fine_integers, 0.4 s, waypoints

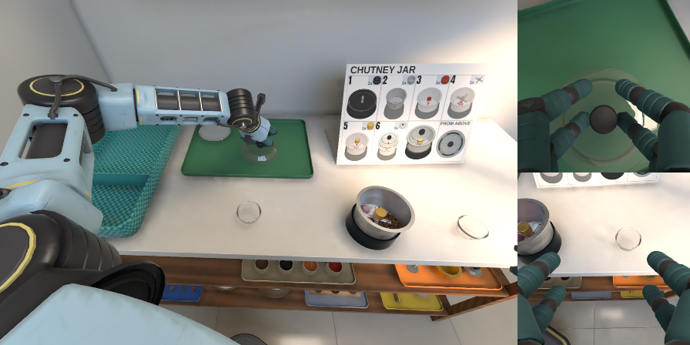R 479 -279 184, 67 38 -64, 50 -87 0, 78, tips 18 -47 131, 19 47 131, -19 47 131, -19 -47 131. L 601 338 80, 58 9 -81, 16 -99 1, 20, tips 19 18 131, 19 -18 131, -19 -20 132, -19 20 132. Base. Head 32 48. Camera 120 43 544, 56 36 -74, 54 -84 0
47930,-27883,18406,-25737,-6848,-12067,7837,1837,-4718,13089,1857,4739,13090,-1857,4748,13081,-1857,-4700,13108,60106,33781,8012,-29407,-2365,-9489,1974,1852,1797,13125,1857,-1796,13093,-1857,-2020,13196,-1857,2003,13190,0,0,0,5659,8377

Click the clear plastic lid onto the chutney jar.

47906,-27940,18409,-25729,-6843,-12077,7842,1839,-4751,13077,1857,4741,13095,-1857,4716,13084,-1857,-4805,13053,57921,20737,13209,-30025,476,-9698,2023,1853,1840,13102,1857,-1831,13102,-1857,-1485,13089,-1857,1347,12983,-16,-4,8,5634,8362
